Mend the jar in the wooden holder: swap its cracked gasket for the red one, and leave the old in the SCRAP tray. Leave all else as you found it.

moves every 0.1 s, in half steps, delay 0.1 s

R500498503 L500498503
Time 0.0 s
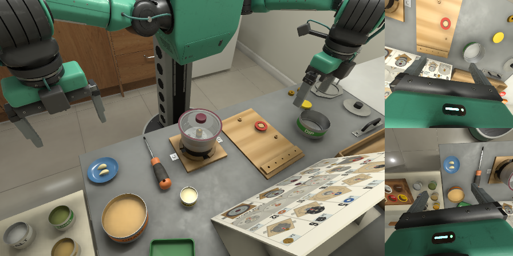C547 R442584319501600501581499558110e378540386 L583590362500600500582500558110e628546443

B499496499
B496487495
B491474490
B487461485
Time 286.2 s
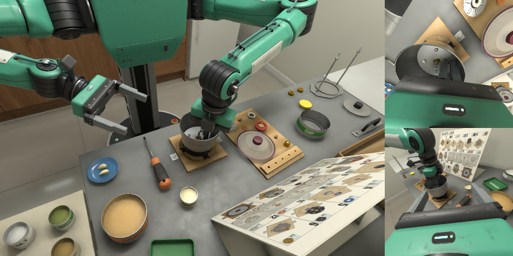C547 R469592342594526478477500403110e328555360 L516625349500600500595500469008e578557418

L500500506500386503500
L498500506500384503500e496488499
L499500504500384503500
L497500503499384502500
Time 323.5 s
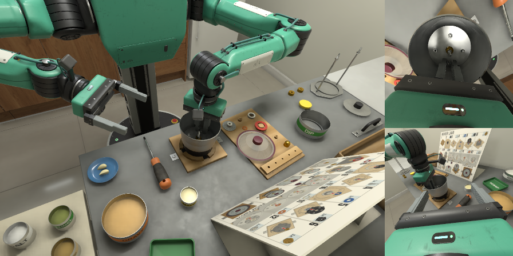C547 R469592342594526478477500403110e328555360 L511625359501600500410500543015e581574420

hold
hold
L500500503499492502500
L502500501499454502500
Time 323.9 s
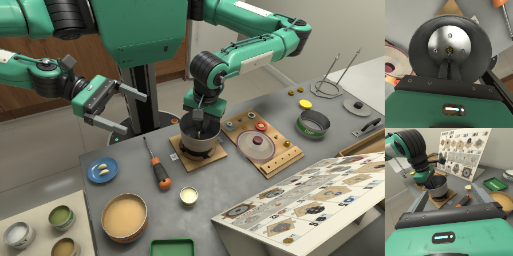C547 R469592342594526478477500403110e328555360 L511625359501600500410500543008e581574420

L502500501500412500500
L502500501500392500500
L500500503500388500500e498500499
L500500503500386500500
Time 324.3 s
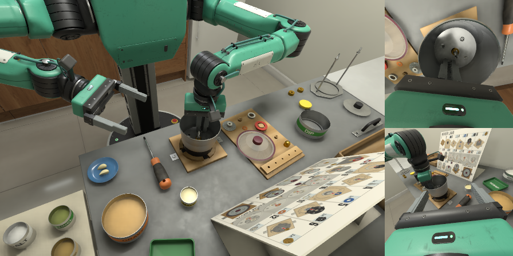C547 R469592342594526478477500403110e328555360 L511625359500600500400500491008e581575420

L502500501498384499500
L502500501497384497500
L503500503498384499500e500498500
L504500501498384499500
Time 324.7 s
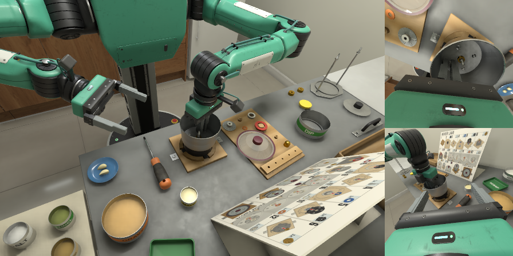C547 R469592342594526478477500403110e328555360 L511625359499600501439500421008e581575420

L503500503500386497500
L502500504500386497500
L502500504498386499500e500500500
L502500504500386500500
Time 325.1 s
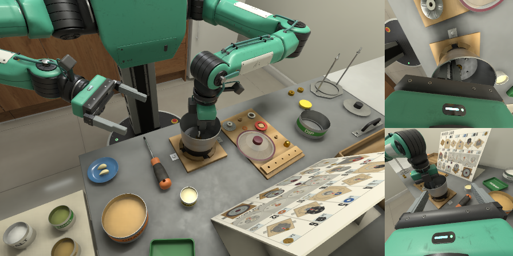C547 R469592342594526478477500403110e328555360 L511625359500600500518500402008e581575420

L502500504500386500500
L502500504500388500500e500504500
L503500505500386500500
L502500507500386500500
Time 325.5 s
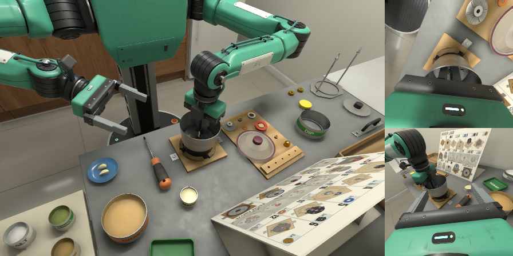C547 R469592342594526478477500403110e328555360 L511625359500600500585500447008e581576420

L502500507501394498510e500502500
L500500506503434500507
L500500506500474500500
L502500504500496500500
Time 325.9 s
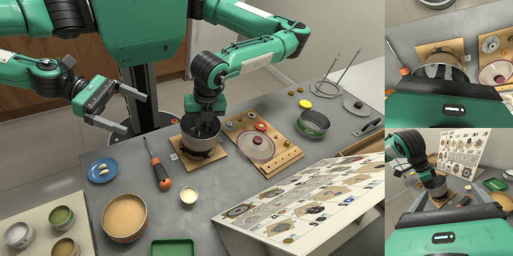C547 R469592342594526478477500403110e328554360 L511625359500600500599500514015e581576420

L502498504
L500488503
L500478500500508500500
L500480500500548500500
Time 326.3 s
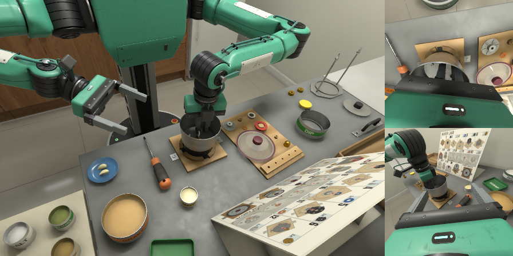C547 R469592342594526478477500403110e328554360 L511625359500600500599500516015e581576420

L500490503500588500500
L500498503500610500500e500494497
L500498503500614500500
L500498503500614500500
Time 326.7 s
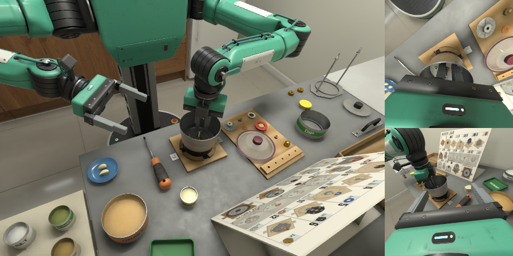C547 R469592342594526478477500403110e328555360 L511623359500600500597500474015e581574420

L500496503500614500500
L500500503500614500500e497498497
L500500503500614500500
L502498504500614500500
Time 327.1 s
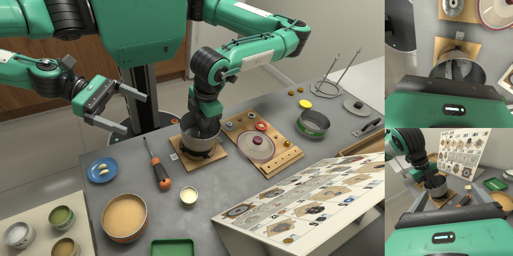C547 R469592342594526478477500403110e328555360 L511622358500600500545500411015e581574420

L502498504500614500500e498500499
L503498503500614500500
L503500503500614500500
L502500504500614500500e500500500
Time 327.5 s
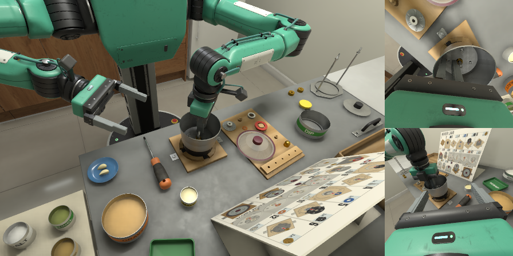C547 R469592342594526478477500403110e328555360 L511622358500600500465500406014e581574420

L502500504500614500500
L502498504500612500500
L502498504500614500500
L502498501500614503500e500498500
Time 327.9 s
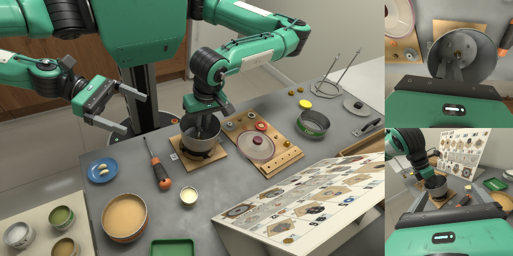C547 R469592342594526478477500403110e328555360 L511623358501600500404501473015e581574420

L500500503500606503500
L502510504500568500500
L502518507
L500514506
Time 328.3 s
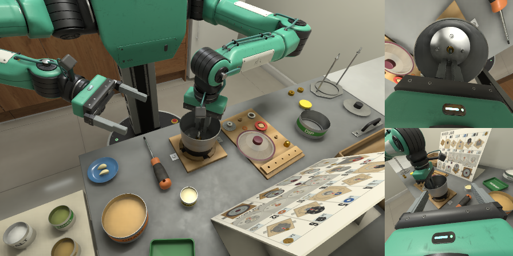C547 R469592342594526478477500403110e328555360 L511623359500600500409500541015e581574420

hold
hold
hold
L502498501500500500485
hold
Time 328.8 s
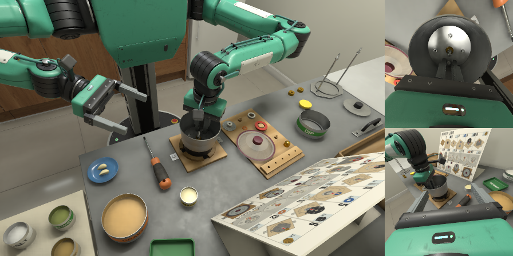C547 R469592342594526478477500403110e328555360 L511625359500600500409500542015e581575420

hold
hold
L500498503499476502500
L500498503499432502500
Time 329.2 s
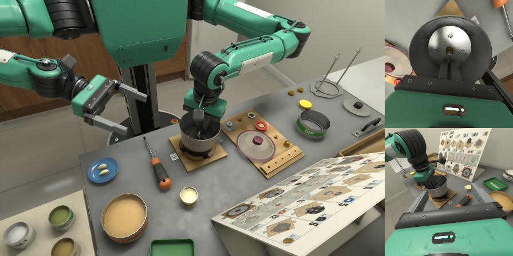C547 R469592342594526478477500403110e328555360 L511625359500600501409500542008e581575420

L500498503500400500500e502502501
L500498503500388500500
L500498503500386500500
L502500504500386500500e498500499
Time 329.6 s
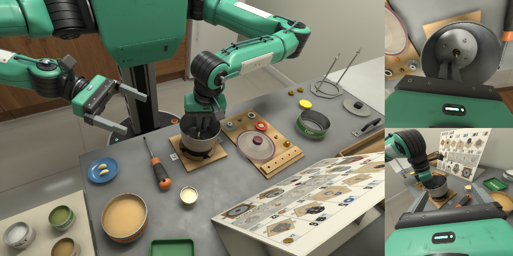C547 R469592342594526478477500403110e328555360 L511625359500600500400500491008e581576420

L503500503500386497500
L503500503500384497500
L502500501498386499500
L503500503498386499500e500500500
